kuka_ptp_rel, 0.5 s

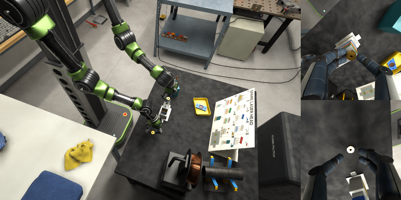R joints -7 12 60 -22 -39 -144, 573 -185 62, -3 0 -100, -96 26 3, 36, tips 0 -27 146, 12 26 146, -12 26 146. L joints -26 26 60 -37 -78 -97, 601 28 169, -2 -4 -100, 64 77 -4, 24, tips 0 22 143, 12 -20 146, -12 -17 145. Torso joints 843. Base. Camera 664 -604 1054, -16 53 -83, 94 34 4

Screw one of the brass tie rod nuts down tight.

R: PTP_REL {A1 -0.02, A2 -0.13, A3 0.24, A4 0.00, A5 -0.08, A6 -0.01}
R: GRIP(36.0)
L: PTP_REL {A1 3.25, A2 11.49, A3 -19.50, A4 19.49, A5 -20.59, A6 56.34}
L: GRIP(29.1)
L: SET_thumb({thumb_x 0.0, thumb_y 1.1, thumb_z 1.3})
L: SET_index({index_x 0.0, index_y -1.7, index_z 0.0})
L: SET_middle({middle_x 0.0, middle_y -5.1, middle_z 0.7})
